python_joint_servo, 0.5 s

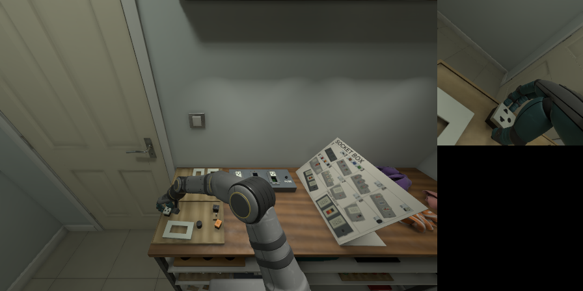R joints -20 42 27 89 16 25 -55, 422 398 39, 0 0 -100, 21 98 0, 37, tips 13 14 104, 20 64 105, 6 64 105. Torso joints 536. Base. Camera 28 159 676, 82 0 -57, 0 -100 0
arm.servo_j([-0.342, 0.732, 0.468, 1.550, 0.273, 0.429, -0.958])
arm.gripper.move(0.037)
arm.move_thumb(0.013, 0.014, 0.104)
arm.move_index(0.020, 0.064, 0.105)
arm.move_middle(0.006, 0.064, 0.105)
torso.move(0.536)
base.move(0.000, 0.000, 0.000)

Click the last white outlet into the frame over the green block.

arm.servo_j([-0.344, 0.736, 0.468, 1.550, 0.273, 0.424, -0.959])
arm.gripper.move(0.026)
arm.move_thumb(0.013, 0.021, 0.104)
arm.move_index(0.020, 0.058, 0.105)
arm.move_middle(0.006, 0.058, 0.105)
